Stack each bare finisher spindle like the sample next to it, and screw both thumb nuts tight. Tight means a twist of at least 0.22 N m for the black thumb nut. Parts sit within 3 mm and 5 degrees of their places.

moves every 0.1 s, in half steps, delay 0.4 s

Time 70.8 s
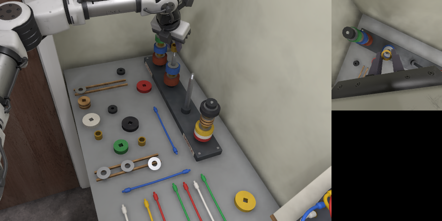C548 R520643448522591536586500449024e424597392

R500528500
R500530500
R500548500
R500562500
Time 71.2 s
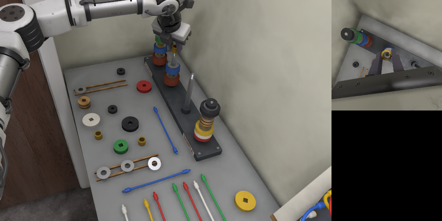C548 R521646449521591537586500449024e425598393

R500548500
R500522500500500500515
hold
hold
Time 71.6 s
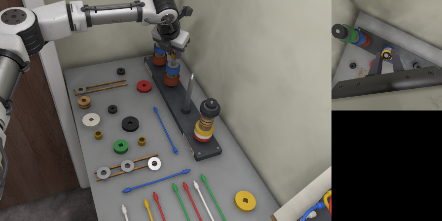C548 R521653449522591537586500449024e424601393

hold
hold
hold
hold
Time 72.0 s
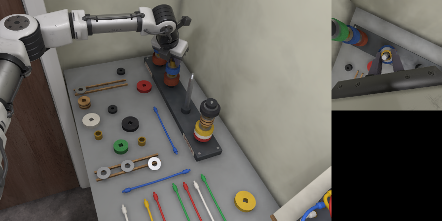C548 R521660449522590537586500449024e424605394

hold
R486494477e477484497
R470488450500500500525
R456490426497498501500
R452500414492494503500
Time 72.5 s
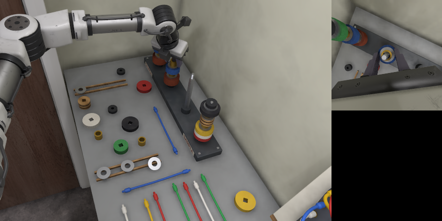C548 R521660449521591537586500449039e424605394

R448514408491492505500e450484489
R449524406491492505500e453486488
R447528405489492504500e453494488
R447530407489490504500e457498488
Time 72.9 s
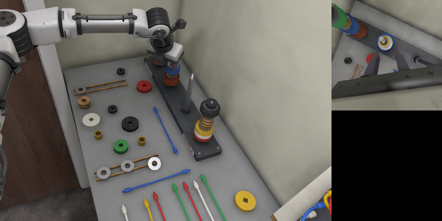C548 R515658440521591536586500450044e416602393

R447532407489490504500
R447532407491492507500
R449532406491492505500
R450532409489492504500e468504488
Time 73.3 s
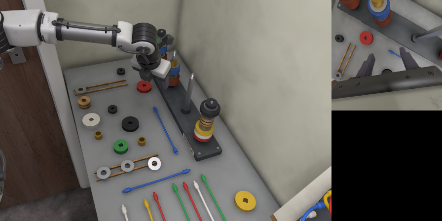C548 R504662420517593532589500455064e405599390

R452530414489492504500
R455528422491492505500
R463526434492494503500
R471524446493496501500
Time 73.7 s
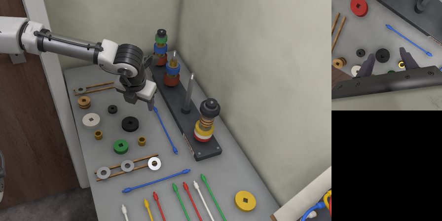C548 R493669401512595527592500461064e396600388

R479524463495496502500
R488524477
R496516489
hold
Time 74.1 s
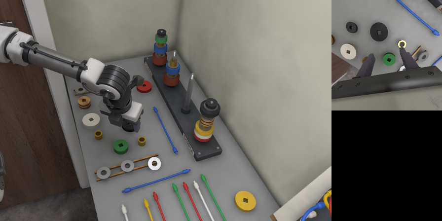C548 R483674384508597522594500466064e391602386

hold
hold
R501522498498498499500e506506502
R502542496
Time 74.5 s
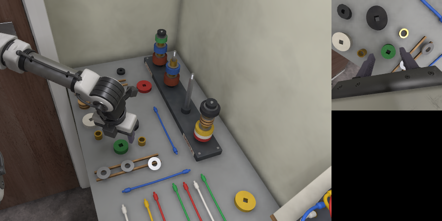C548 R480679378507598520595500467064e390604385

R501548498
R501542498
R500530500
R500518500
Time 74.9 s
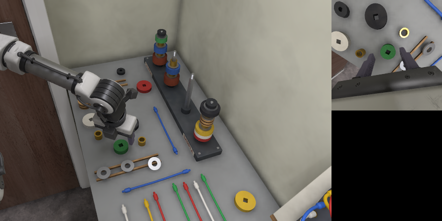C548 R480682378507598519595500468064e390605386

R500510500
R500506500
hold
hold
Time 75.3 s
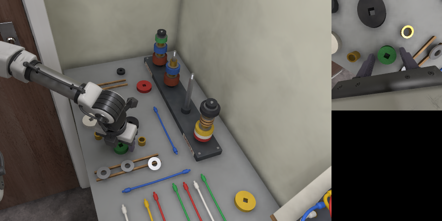C548 R481690378507598519595499468064e391610387

R500500500500500500475
hold
hold
hold
hold
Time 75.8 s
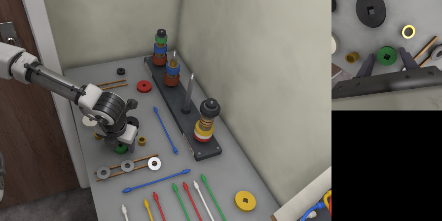C548 R481691378507598519595500468064e391611387

hold
hold
R500500500500500500493
R500500500500500500504
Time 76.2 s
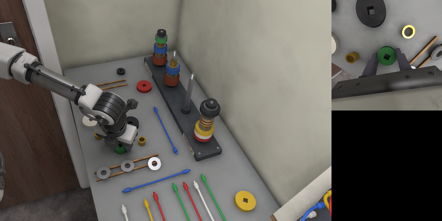C548 R481691378507598519595500468044e391611387

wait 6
R501474503
R504448511
R515432531500504500500
R526430551500506500500
R536434568500508500500
R541442577500508500500e525472507
R542446579500506500500e531478509
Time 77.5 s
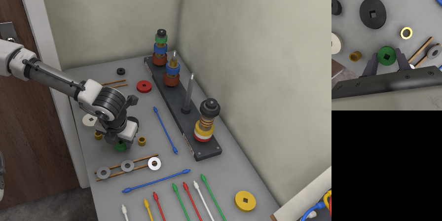C548 R481686379507598519595500468043e391608386

R542446579500506500500e537480510
R544446580500508500500e539484510
R543448582503508499500e539488510
R541448581503508499500e544486510
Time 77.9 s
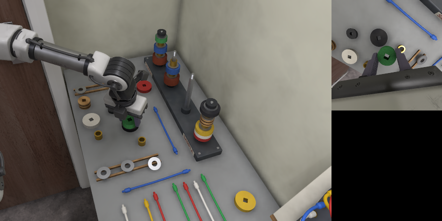C548 R488672392508598519593500463043e394601387

R541448581500506500500e548486510
R544448580500506500500e552490510
R542450579503508499500e555492509
R538456573503506499500e554490506
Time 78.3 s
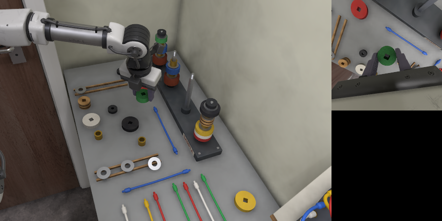C548 R497661409509598518591500458043e402598389

R536464563503506499500e557490505
R533474554
R530484546500504500500
R523492536
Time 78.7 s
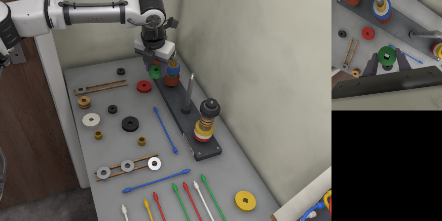C548 R506650426510598517589500454043e414596391

R517496525
R510498513
R503500503503502499500
hold
